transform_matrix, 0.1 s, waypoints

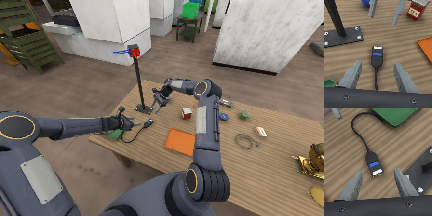R 591 -194 123, -7 61 -79, 99 11 -1, 58. L 530 -48 136, 31 -70 -64, -91 -42 1, 58. Base. Camera 47 -32 763, 62 -26 -74, -39 -92 0
right matrix: -0.087 0.993 -0.075 0.591 0.783 0.115 0.611 -0.194 0.616 -0.006 -0.788 0.123; gripper: 0.058
left matrix: 0.279 -0.908 0.313 0.530 -0.579 -0.419 -0.699 -0.048 0.766 0.014 -0.643 0.136; gripper: 0.058
base: 0.000 0.000 0.000

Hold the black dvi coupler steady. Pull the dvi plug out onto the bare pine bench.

right matrix: -0.147 0.982 -0.121 0.595 0.764 0.190 0.616 -0.191 0.628 -0.002 -0.778 0.116
left matrix: 0.285 -0.908 0.308 0.537 -0.595 -0.420 -0.685 -0.052 0.751 0.012 -0.660 0.126
base: 0.000 0.000 0.001
